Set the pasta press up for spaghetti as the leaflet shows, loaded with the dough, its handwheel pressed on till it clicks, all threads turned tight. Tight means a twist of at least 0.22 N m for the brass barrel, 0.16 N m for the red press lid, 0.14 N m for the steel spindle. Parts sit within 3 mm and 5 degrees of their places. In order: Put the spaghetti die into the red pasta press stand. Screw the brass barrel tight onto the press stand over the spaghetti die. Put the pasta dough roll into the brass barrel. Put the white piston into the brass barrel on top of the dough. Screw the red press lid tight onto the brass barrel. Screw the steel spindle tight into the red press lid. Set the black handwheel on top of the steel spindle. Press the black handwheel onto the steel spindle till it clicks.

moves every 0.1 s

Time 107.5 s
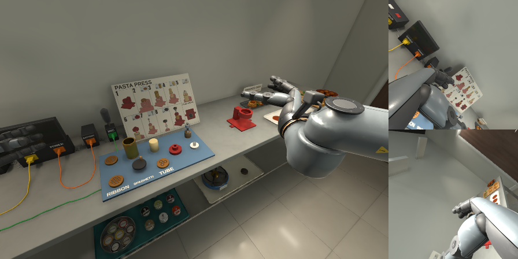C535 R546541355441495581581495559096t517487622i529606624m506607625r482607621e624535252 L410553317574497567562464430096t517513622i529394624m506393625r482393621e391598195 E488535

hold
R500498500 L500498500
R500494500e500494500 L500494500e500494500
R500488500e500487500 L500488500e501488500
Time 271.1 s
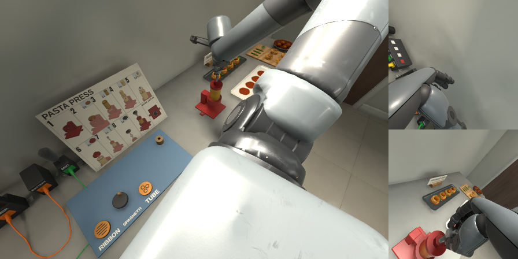C555 R527606404499600501553500585018t516528623i525562624m506565624r486542556e564505325 L373547232507497600593464493096t517513622i529394623m506393625r482393621e446591131 E444555

R503501501499552499500
R503501500499551499500
R502501499499551499500
R502501499499551500500
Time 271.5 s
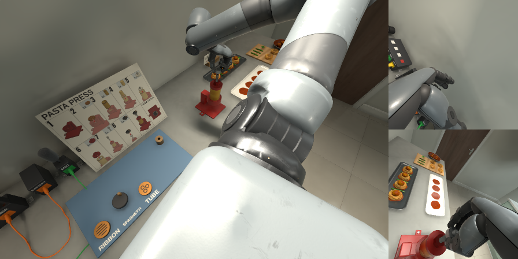C555 R528606404499600501597500523018t516528623i525562624m506565624r486542556e562521338 L373547232507497600593464493096t517513622i529394623m506393625r482393621e446591131 E444555

R502501499499551500500t503515496m500493498r500501500
R502501498498539499500
R501500498499518499500
hold
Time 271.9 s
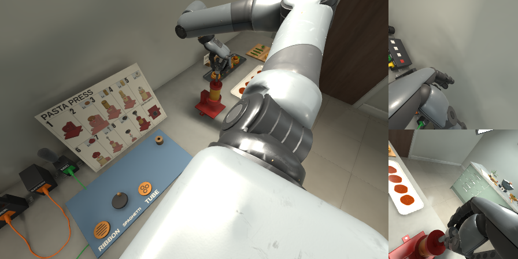C555 R528606404500600500595500468018t517528623i525562624m506565624r486543556e558533344 L373547232507497600593464493096t517513622i529394623m506393625r482393621e446591131 E444555

R501500499500500500500
hold
hold
R500500499500500500500
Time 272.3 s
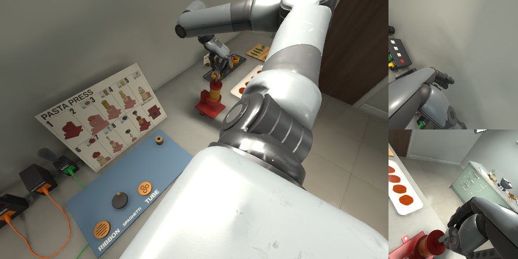C555 R528606404500600500595500467018t517528623i525562624m506564624r486543556e558533345 L373547232507497600593464493096t517513622i529394623m506393625r482393621e446591131 E444555

hold
hold
hold
R500500499500498500500t500509498i500496499m500496499
R500500499501497500500t500502500i500499500m500499500
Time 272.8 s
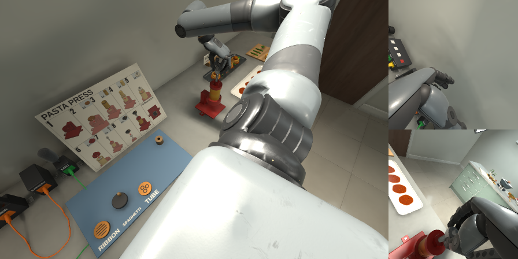C555 R528606404500600500595500468019t517528623i525563624m506565624r486543556e557533345 L373547232507497600593464493096t517513622i529394624m506393625r482393621e446591131 E444555

R500500499501494500500t500499500i500501500m500501500
R500500499500488500500t500499500i500501500m500501500
R500501499500471500500t500498500i500502500m500502500
R500500500501455500500t500498500i500502500m500503500
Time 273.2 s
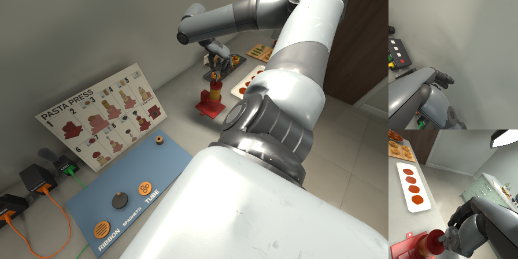C555 R528606404500600500600500499024t517526624i525566625m506567625r486543556e559529342 L373547232507497600593464493096t517513622i529394623m506393625r482393621e446591131 E444555

R500499500501449500500t500495500i501507500m500506500r500499503
R500499499501447500500r500498506
R500499499501447500500t499497500m500503500r500497507
R501499500501448500500r500498506 L500500501
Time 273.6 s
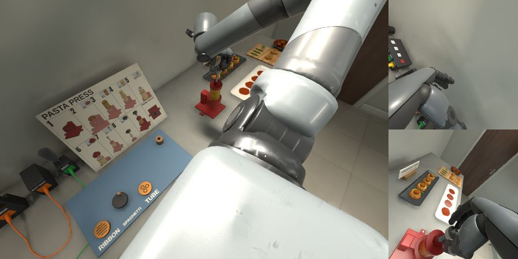C555 R527606404500600500578500563034t517521624i526572625m506572625r487541562e562511332 L373547232507497600593464493096t517513622i529394623m506393625r482393621e446592132 E444555

R501499500501448500500r500499504 L500500501
R500499500501447501500
R499499499501447501500r500500502
R500499499501447500500
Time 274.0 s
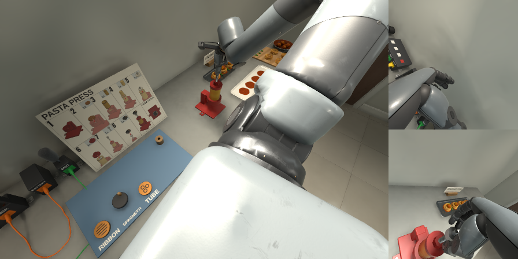C555 R527606404500600500500500600034t517521624i526572625m506572625r487540566e563501321 L373547232507497600593464493096t517513622i529394623m506393625r482393621e446591132 E444555

R501500499500447500500 L500500500
R502500499500448500500
R502500500500448501500
R502500500500447501500
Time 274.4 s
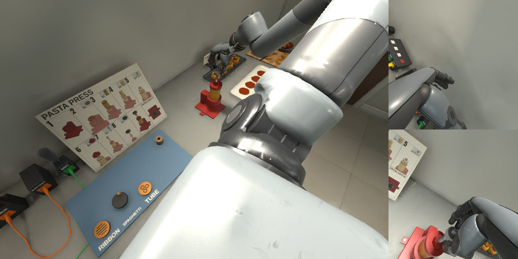C555 R527606403500600500436500577034t517521624i526572625m506572625r487540567e567504320 L373547232507497600593464493096t517513622i529394623m506393625r482393621e445592132 E444555

R501500500500447500500 L500500500
R502500500501447500500
R502500500500447500500
R502500500500448500500
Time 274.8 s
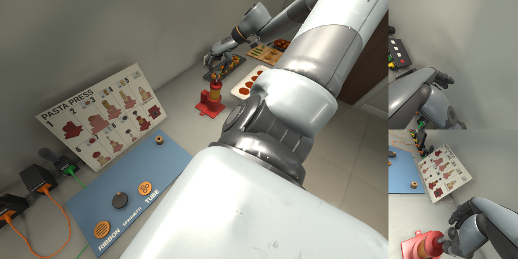C555 R527606403500600500400500498034t517521624i526572625m506572625r487540567e566514331 L373547232507497600593464493096t517513622i529394623m506393625r482393621e446592131 E444555

R502500500500448500500
R502500501500448500500
R502500501500448499500
R502500501500448499500
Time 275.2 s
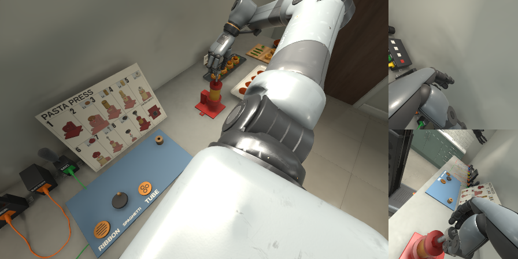C555 R528606403499600500431500428034t517521624i526572625m506572625r487540567e561531342 L373547232507497600593464493096t517513622i529394623m506393625r482393621e446591131 E444555

R501500501500447499500
R501500501500451499500
R500499501500470499500
R500499500500490499500
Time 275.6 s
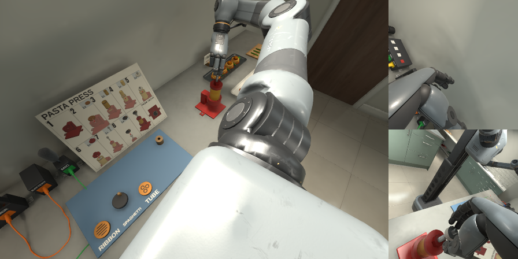C555 R528606403500600500480500402034t517521624i526572625m506572625r487540567e553542349 L373547232507497600593464493096t517513622i529394623m506393625r482393621e446591131 E444555

hold
hold
hold
hold
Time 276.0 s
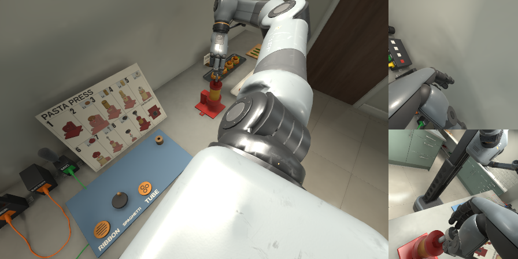C555 R528606403500600500481500402034t517521624i526572625m506572625r487540567e553542349 L373547232507497600593464493096t517513622i529394623m506393625r482393621e446592131 E444555

Rt500506500i499494500m500495500
hold
Rt500505500i499494500m500495500
Rt500505500i499494500m500495500
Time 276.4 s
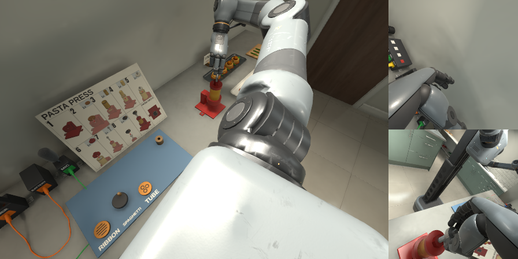C555 R528606403500600500480500402023t516526624i525566625m506567625r487540567e553542349 L373547232507497600593464493096t517513622i529394623m506393625r482393621e446592131 E444555

Rt500499500i499494500m500495500
Ri499494500m500499500
Rt501507499i500497499m500498499r500500499
Rt501514497i500495498m500496498r500500497
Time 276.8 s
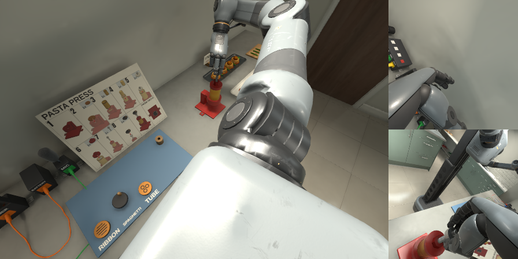C555 R528606404500600500480500402021t516526624i525563625m506565625r487540566e553542349 L373547232507497600593464493096t517513622i529394623m506393625r482393621e446592132 E444555

Rt502517496i500494498m500494498
Rt501512497i500495498m500495498r500500497
R500500500500503500500i500494498r500500497
R500500499500510500500r500500497
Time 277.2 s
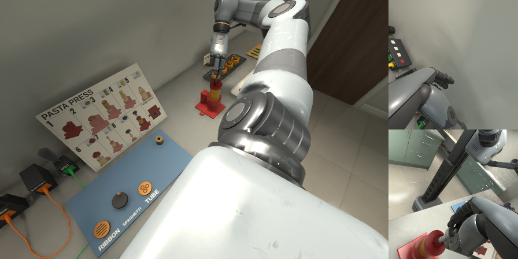C555 R528606403500600500477500403019t516528624i525563625m506565625r487540562e553542349 L373547232507497600593464493096t517513622i529394623m506393625r482393621e446591131 E444555

R500500499500524500500r500500497
R499501499500539500500
R499500499500548500500r500501497
R499500499500551501500t502513497
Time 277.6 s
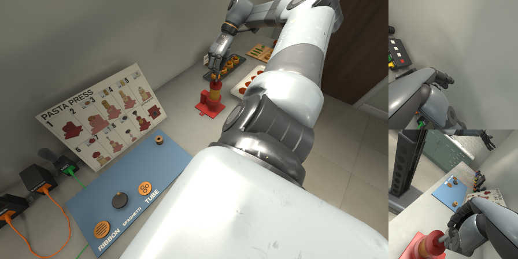C555 R528606403501600500426501433019t516528624i525563625m506565624r487541559e560535344 L373547232507497600593464493096t517513622i529394623m506393625r482393621e445592131 E444555

R499500500500552501500t502514496i499493498m500494498r500501498
R499500500499552501500t502516495i499492497m500493497r500501499e509456475
R499500500500552501500r500501499
R499500501500551500500r500501499
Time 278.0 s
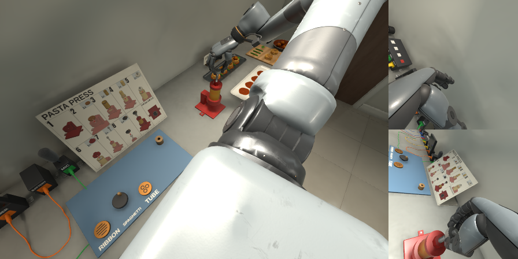C555 R527607403500600499400500506019t516528623i525563624m506564624r487542557e565516333 L373547232507497600593464493096t517513622i529394623m506393625r482393621e446592132 E444555

R499500501500551500500r500501499
R499500501500551500500
R499500501500551500500
R500500502500551500500
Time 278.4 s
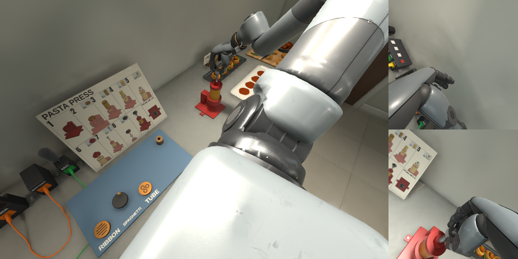C555 R527607403499600499434500575019t516528623i525563624m506564624r486543556e566504322 L373547232507497600593464493096t517513622i529394623m506393625r482393621e446592132 E444555

R500500502500551500500
R500500502500551499500
R501500502500551499500e495498502 L500500501
R501500502500552499500
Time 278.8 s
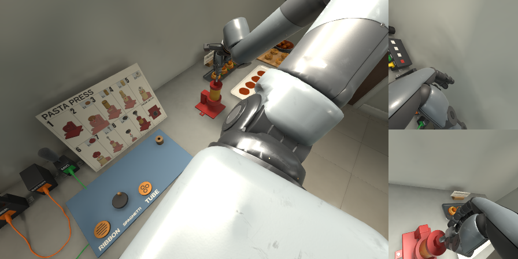C555 R527607404499600500506501600019t516528623i525563624m506565624r486543556e566502319 L373547232507497600593464493096t517513622i529394623m506393625r482393621e446591132 E444555

R502501501500552499500
R502501501500551499500
R502501501499551499500
R503501501499551500500
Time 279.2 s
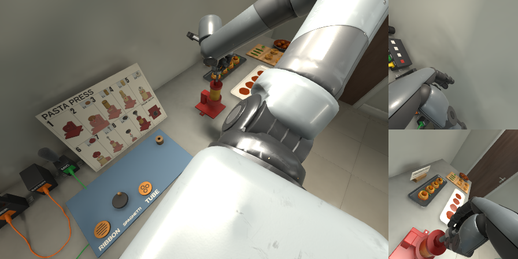C555 R527607404499600500575501567019t516528623i525563624m506564624r486543556e564510329 L373547232507497600593464493096t517513622i529394623m506393625r482393621e446591131 E444555

R503501500499551500500
R502501500499552499500
R502501500499552499500
R502501499499551499500
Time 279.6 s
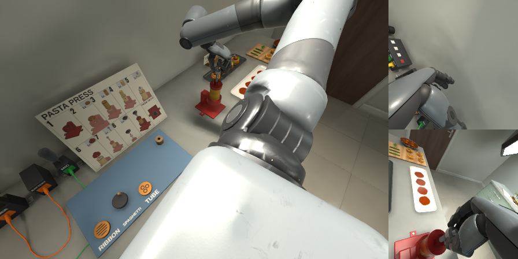C555 R528607404499600501600501494019t516528623i525563624m506564624r486543556e561526341 L373547232507497600593464493096t517513622i529394624m506393625r482393621e446591131 E444555

R501501499499539499500
R501501499499518500500
R501500499500504500500
hold
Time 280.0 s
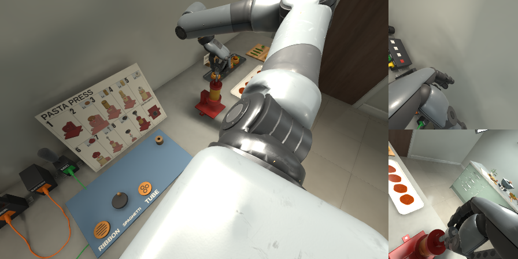C555 R528607404500600500595500468019t517528623i525563624m506564624r486543556e557533345 L373547232507497600593464493096t517513622i529394623m506393625r482393621e445591131 E444555

hold
R500499499500500500500
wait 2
L500500498
R500500499t501509498i500495499m500496499
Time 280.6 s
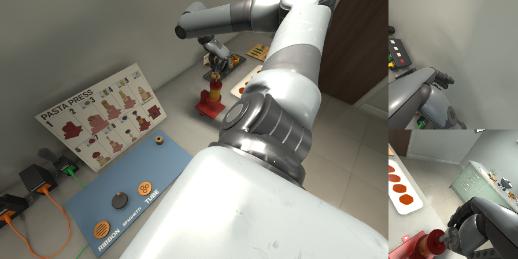C555 R528607404500600500594500467019t517528623i525563624m506564624r486543556e557533345 L373547232507497600593464493096t517513622i529394624m506393625r482393621e445591131 E444555

R501500499500498500500t500502500i500499500m500499500
R501500499500496500500t500499500i500501500m500501500
R501501500500492500500t500499500i500501500m500502500
R501501500501483500500t500498500i500502500m500502500
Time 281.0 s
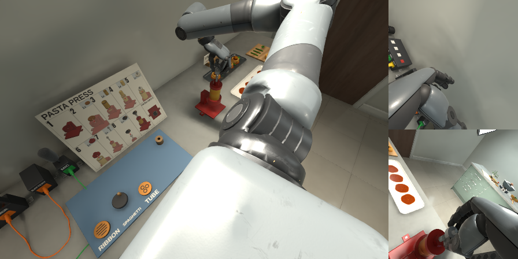C555 R528607404500600500596500473022t517526624i525565625m506566624r486543556e558532345 L373547232507497600593464493096t517513622i529394623m506393625r482393621e446592131 E444555

R500500500501466500500t500498500i500502500m500503500
R500499500501453500500t500495500i501506500m500505500r500499503
R500498499501448500500t500496500r500499505
R500498499501447500500r500499505 L500500500
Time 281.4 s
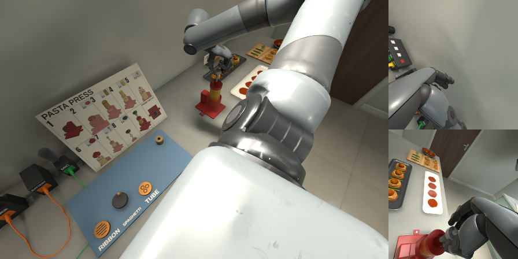C555 R528607404500600500594500535031t517522624i526570625m506571624r487542559e562519337 L373547232507497600593464493096t517513622i529394623m506393625r482393621e446592131 E444555

R500499499501447500500i500502500r500499506
R500500500501447500500m500501500r500499505
R500500500501447500500r500499504
R499499500501447501500 L500499499
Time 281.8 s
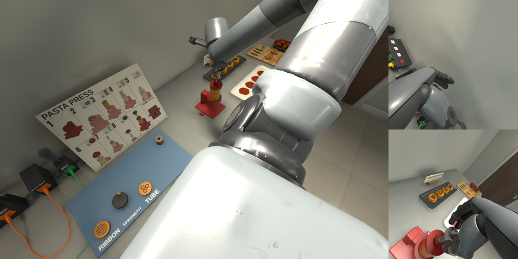C555 R527607404501600500540500591034t517521624i526572625m506572624r487540566e563504324 L373547232507497600593464493096t517513622i529394623m506393625r482393621e446592132 E444555

R499498499501446501500
R501499498500446500500 L501500500
R502500499500447500500
R502500500500447501500 L500500501
